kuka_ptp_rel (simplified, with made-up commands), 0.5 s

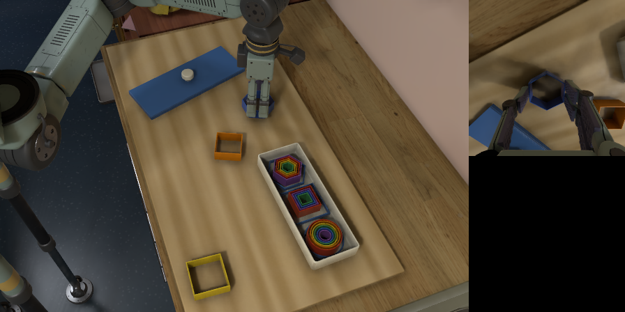R joints -54 104 75 102 73 101 -27, 704 5 953, 0 0 -100, -42 -91 0, 61. Torso joints 605. Base. Camera 402 -672 1727, 21 56 -80, 94 -34 1

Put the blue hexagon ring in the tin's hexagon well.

PTP_REL {A1 2.03, A2 3.59, A3 -2.32, A4 -3.14, A5 -3.49, A6 2.22, A7 -3.68}
GRIP(57.5)
